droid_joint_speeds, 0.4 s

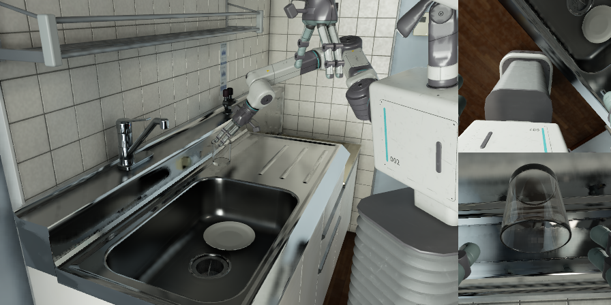R joints 68 125 -68 119 -110 49 148, 407 -659 285, 43 -44 -79, 71 70 0, 103, tips 0 -61 145, 12 59 147, -12 59 147. L joints 157 9 -103 74 -38 103 -26, 411 -61 636, 0 0 -100, 0 -100 0, 126, tips 0 75 145, 12 -74 147, -12 -74 147. Torso joints 167. Camera 889 688 759, -32 -88 -35, -94 34 0

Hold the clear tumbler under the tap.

[0.00, -0.01, 0.01, -0.01, 0.01, 0.00, -0.01, 0.18, 0.000, 0.000, 0.000, 0.000, 0.000, 0.000, 0.000, 0.000, 0.000, 0.00, 0.00, 0.00, 0.00, 0.00, 0.00, 0.00, 0.00, 0.000, 0.000, 0.000, 0.000, 0.000, 0.000, 0.000, 0.000, 0.000, 0.000]
